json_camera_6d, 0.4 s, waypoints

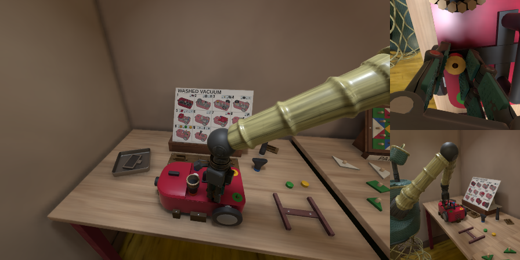R 78 235 521, 0 85 52, 51 -45 73, 25. Base. Camera 626, 0 -85 -52
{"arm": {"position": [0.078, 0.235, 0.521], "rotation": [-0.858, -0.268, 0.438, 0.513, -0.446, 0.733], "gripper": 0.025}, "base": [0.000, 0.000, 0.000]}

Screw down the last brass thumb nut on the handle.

{"arm": {"position": [0.078, 0.235, 0.521], "rotation": [-0.166, -0.523, 0.836, 0.986, -0.087, 0.141], "gripper": 0.017}, "base": [0.000, 0.000, 0.000]}
